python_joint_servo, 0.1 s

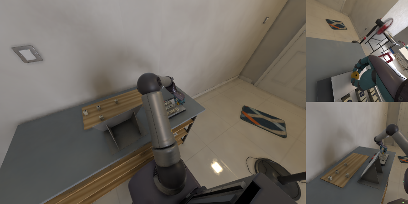R joints 12 49 -36 79 -13 62 103, 435 -396 794, 0 -2 -100, -70 -71 2, 19, tips 16 28 124, 24 61 124, 5 63 125, -10 43 56, -22 42 51. Torso joints 522. Base. Head -31 44. Camera 13 111 1411, 61 -37 -70, -51 -86 0
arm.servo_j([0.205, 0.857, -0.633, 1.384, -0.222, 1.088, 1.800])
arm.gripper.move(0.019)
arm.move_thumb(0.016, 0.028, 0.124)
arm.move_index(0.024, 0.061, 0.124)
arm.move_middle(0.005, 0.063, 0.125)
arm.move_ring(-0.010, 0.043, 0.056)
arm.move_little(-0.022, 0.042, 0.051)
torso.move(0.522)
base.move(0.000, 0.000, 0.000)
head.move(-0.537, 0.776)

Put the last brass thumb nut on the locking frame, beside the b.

arm.servo_j([0.312, 1.030, -0.666, 1.064, 0.002, 1.550, 2.129])
arm.gripper.move(0.004)
arm.move_thumb(0.016, 0.044, 0.120)
arm.move_index(0.023, 0.055, 0.123)
arm.move_middle(0.005, 0.052, 0.120)
arm.move_ring(-0.010, 0.042, 0.056)
arm.move_little(-0.021, 0.041, 0.052)
